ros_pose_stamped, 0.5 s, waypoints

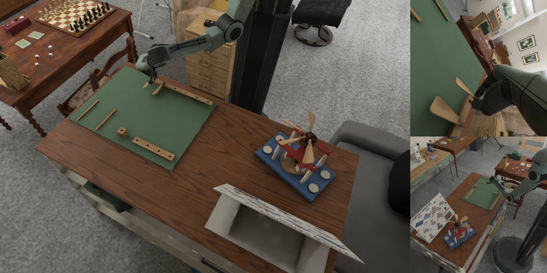R 404 -411 945, -41 4 -91, -11 -99 0, 0, tips 19 43 149, 22 65 150, 9 53 77, -13 50 69. Base. Camera 1226 194 1851, -53 -20 -82, -38 92 2
pose: {position: {x: 0.4043, y: -0.4111, z: 0.9446}, orientation: {x: -0.977, y: 0.052, z: 0.208, w: 0.011}}
gripper: {position: 0.0000}
thumb: {thumb_x: 0.0193, thumb_y: 0.0434, thumb_z: 0.1485}
index: {index_x: 0.0220, index_y: 0.0647, index_z: 0.1505}
middle: {middle_x: 0.0085, middle_y: 0.0526, middle_z: 0.0769}
ring: {ring_x: -0.0134, ring_y: 0.0501, ring_z: 0.0690}
base: {forward: 0.0000, left: 0.0000, turn_left: 0.000}

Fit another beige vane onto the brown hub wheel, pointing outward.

pose: {position: {x: 0.4244, y: -0.3195, z: 0.9939}, orientation: {x: -0.978, y: -0.048, z: 0.202, w: -0.018}}
gripper: {position: 0.0002}
thumb: {thumb_x: 0.0206, thumb_y: 0.0509, thumb_z: 0.1458}
index: {index_x: 0.0232, index_y: 0.0565, index_z: 0.1478}
middle: {middle_x: 0.0080, middle_y: 0.0533, middle_z: 0.0760}
ring: {ring_x: -0.0133, ring_y: 0.0506, ring_z: 0.0678}
base: {forward: 0.0002, left: 0.0000, turn_left: 0.000}
